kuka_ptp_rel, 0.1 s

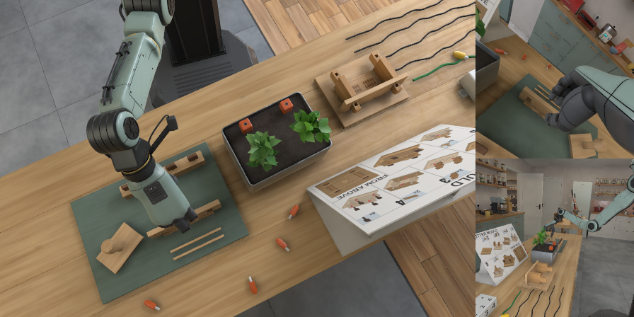R joints 18 34 74 19 -77 -32, 756 -137 118, -2 0 -100, 97 25 -2, 29, tips 19 32 148, 31 80 150, 8 80 150, -13 48 80. Torso joints 702. Camera 916 -11 904, -28 4 -96, 26 96 -4

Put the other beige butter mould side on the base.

PTP_REL {A1 0.11, A2 0.99, A3 -3.15, A4 0.29, A5 2.00, A6 -0.87}
GRIP(28.9)
